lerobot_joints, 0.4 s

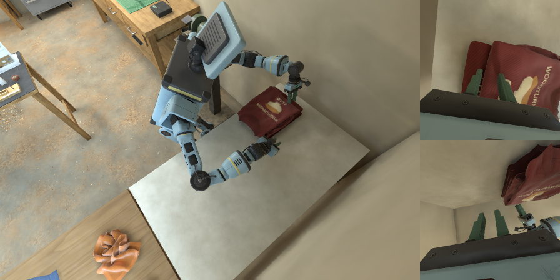R joints 82 64 -59 110 -94 37 -12, 576 -228 158, 56 63 -53, -75 66 -2, 22. L joints 96 17 -51 58 69 -88 -14, 675 124 110, 13 -36 -92, -72 -68 17, 34. Torso joints 405. Base. Camera 373 -818 1215, -14 46 -88, 98 17 -7
{"right_j1.pos": 82.0, "right_j2.pos": 64.3, "right_j3.pos": -58.8, "right_j4.pos": 110.4, "right_j5.pos": -94.4, "right_j6.pos": 37.1, "right_j7.pos": -12.1, "right_grip.pos": 20, "left_j1.pos": 96.0, "left_j2.pos": 16.8, "left_j3.pos": -50.6, "left_j4.pos": 58.0, "left_j5.pos": 69.4, "left_j6.pos": -87.6, "left_j7.pos": -13.8, "left_grip.pos": 31, "t1.pos": 405.4, "forward.pos": 0.0, "left.pos": 0.0, "turn_left.pos": 0.0}

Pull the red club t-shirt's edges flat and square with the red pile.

{"right_j1.pos": 82.0, "right_j2.pos": 64.3, "right_j3.pos": -58.8, "right_j4.pos": 110.4, "right_j5.pos": -94.4, "right_j6.pos": 37.0, "right_j7.pos": -12.1, "right_grip.pos": 20, "left_j1.pos": 95.0, "left_j2.pos": 16.7, "left_j3.pos": -50.5, "left_j4.pos": 57.6, "left_j5.pos": 69.5, "left_j6.pos": -86.8, "left_j7.pos": -14.9, "left_grip.pos": 31, "t1.pos": 405.4, "forward.pos": 0.0, "left.pos": -0.1, "turn_left.pos": 0.0}
